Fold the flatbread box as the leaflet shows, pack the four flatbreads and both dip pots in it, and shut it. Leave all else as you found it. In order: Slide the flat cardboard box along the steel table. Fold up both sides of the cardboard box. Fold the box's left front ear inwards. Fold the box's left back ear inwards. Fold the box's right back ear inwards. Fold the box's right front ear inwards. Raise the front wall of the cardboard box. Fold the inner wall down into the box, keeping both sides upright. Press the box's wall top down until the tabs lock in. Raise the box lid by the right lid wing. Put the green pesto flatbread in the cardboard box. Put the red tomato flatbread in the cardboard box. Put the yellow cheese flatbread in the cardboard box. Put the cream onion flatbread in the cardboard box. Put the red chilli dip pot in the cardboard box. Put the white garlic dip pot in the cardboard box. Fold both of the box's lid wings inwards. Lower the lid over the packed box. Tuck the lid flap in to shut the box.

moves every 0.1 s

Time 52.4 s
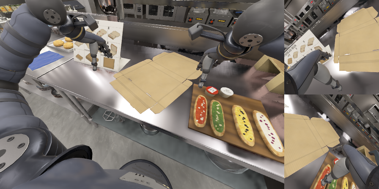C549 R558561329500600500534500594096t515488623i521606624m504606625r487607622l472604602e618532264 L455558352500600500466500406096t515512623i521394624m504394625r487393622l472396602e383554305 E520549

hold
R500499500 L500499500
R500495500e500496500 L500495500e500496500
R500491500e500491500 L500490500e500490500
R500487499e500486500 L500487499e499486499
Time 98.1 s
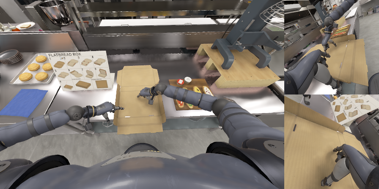C557 R504666346500600500412500548073t515487622i515607623m506544574r490541566l478539560e592600296 L457648307533595499427525436072t515512623i515394624m506456574r490460566l479461560e366578248 E496557

L503527502
L505531502e508516508
Ri501499500 L508527501e508515507
Ri501498501 L513512500
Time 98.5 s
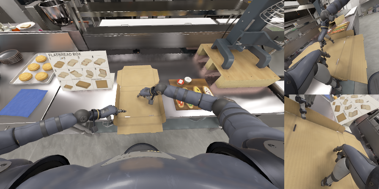C557 R504666346500600500412500548073t515487622i515607623m506544574r490541566l478539560e592600296 L460660307533594499427525437072t515512623i515394624m506456574r490460566l479461560e370585251 E496557

L517499500
L520492502
L520491505501498501500
Ri501498501 L518491512503496502500t500499500
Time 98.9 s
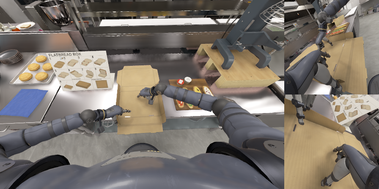C557 R504666346500600500412500548073t515487622i515607623m506544574r490541566l478539560e592600296 L467658307532595499427525436073t515513623i515394624m506456574r490460566l479461560e373592250 E496557

L515492519505494503500
L511495526506493504500
Ri501498501 L506499531507491505500
L499503534508490506500
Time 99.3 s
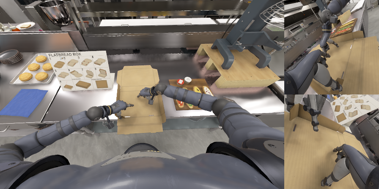C557 R504666346500600500412500548073t515487622i515606623m506544574r490541566l478539560e592600296 L473655318526596511433526431072t516513623i515394624m506456574r490460566l479461560e381602249 E496557

Ri501497501 L492506532508490506500t499498501
L487507525507491506500
L485507518506492505500
L486505512505494504500
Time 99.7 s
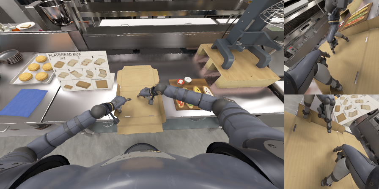C557 R503666346500600500412500548073t515487622i515607623m506544574r490541566l478539560e592600296 L468657329515596524441529425071t516512623i515394624m506456574r490460566l479461560e386609247 E496557

L491499507503497503500t498499500
L500484500
Ri501496501 L508471494
L512467492500500500500t499501499
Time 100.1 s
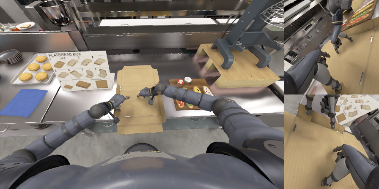C557 R504666346500600500412500548073t515487622i515607623m506544574r490541566l478539560e592600296 L468651328512595528442529424070t515510623i515394624m506456574r490460566l479461560e386609246 E496557

Ri501496502 L510471496500499500500t500502499
L502484508500496502500t501502500
Ri501495502 L493497525500493504500
L484504546501487507500
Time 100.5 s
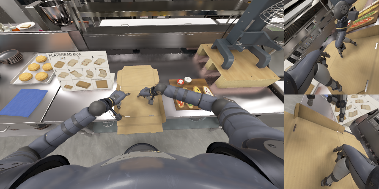C557 R504666346500600500412500548073t515487622i515606623m506544574r490541566l478539560e592600297 L469643332507596529446528420072t515513623i515394624m506456574r490460566l479461560e389611250 E496557

L477505563501482509500e527511533
L474505571501479510500e532509540
Ri501495501 L473505573502477511500e537507543
L472505573502477512500e541502545
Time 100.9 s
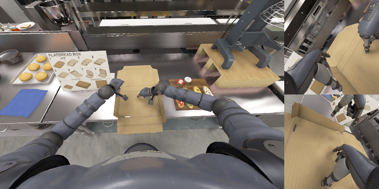C557 R503666346500600500412500548073t515487622i515606623m506544574r490541566l478539560e592600296 L457644360484594529469523408072t515513623i515394624m506456574r490460566l479461560e403615266 E496557

L472506571502478512500e542496546
Ri501493502 L474507565502479511500e541490544
Rt500506501i501491503 L479508554502483509500
Ri501489503 L487510534501490506500
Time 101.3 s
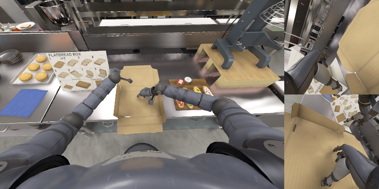C557 R503666346500600500412500548073t515487622i515606623m506544574r490541566l478539560e592600296 L446646385463590523493522403072t515513623i515394624m506456574r490460566l479461560e420611284 E496557

Ri501487504 L493517517501495503500
Rt499506501i501486504 L496529507
Ri501486504 L499535503
L503528502
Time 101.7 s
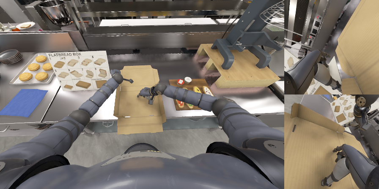C557 R503666346500600501412499548071t515487622i515604624m506544574r490541566l478539560e592600296 L444657392458588521499523403072t515513623i515394624m506456574r490460566l479461560e426611287 E496557

Rt500506502 L508515504
Ri501488503 L520502507
L530492507
Rt500505501 L531488501
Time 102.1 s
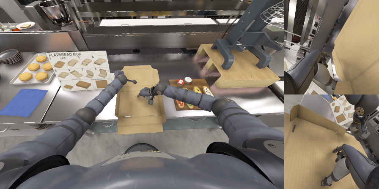C557 R503666346499600501412499548071t515487622i515603625m506544574r490541566l478539560e592600296 L450660393459588521498523403072t514512623i515394624m506456574r490460566l479461560e433610289 E496557

L526490493501502500500
L520493484501503499500e495508490
L515497477502504499500t502500500e488512484
L511499471502505499500
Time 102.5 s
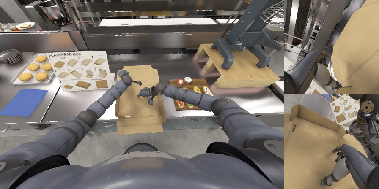C557 R503666346499600501412499548070t515488622i515603624m506544574r490541566l478539560e592600296 L461655387460588525494525403071t515511623i515394624m506456574r490460566l479461560e432614285 E496557

L506502468502506498500
L500505470502506498500
L493508474502506498500t500502499
L486509479502506498500
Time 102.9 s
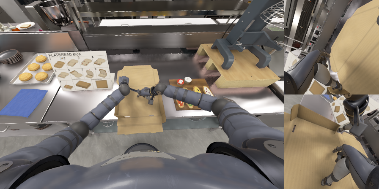C557 R503666346499600501412499548070t515488622i515603624m506544574r490541566l478539560e592600296 L462656374466588532486529405070t516511623i515394624m506456574r490460566l479461560e423620273 E496557

L483506485502505499500
Rt500504501 L489500493501503499500
Ri502488503 L498490500t499502499
L505474507e498493512
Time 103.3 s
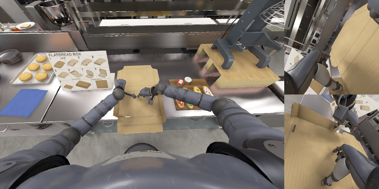C557 R503666346499600501412499548070t515488622i515603625m506544574r490541566l478539560e592600296 L458656369469588535482531407072t517512622i515394624m506456574r490460566l479461560e416620268 E496557

L511464510t500500499e502491518
L514471508499501500500t499499501
Rt500504501 L517486502498504500500t501499501
L520504489493512499500
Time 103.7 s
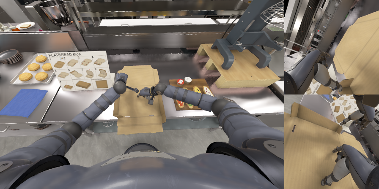C557 R503666346499600501413499548070t515488622i515603625m506544574r490541566l478539560e592600296 L463644372470589535480530407072t516513623i515394624m506456574r490460566l479461560e417617274 E496557

L521518477488520498500t499500500
L517524470486525497500t498500500
L514526467484528497500
L510524466483529497500
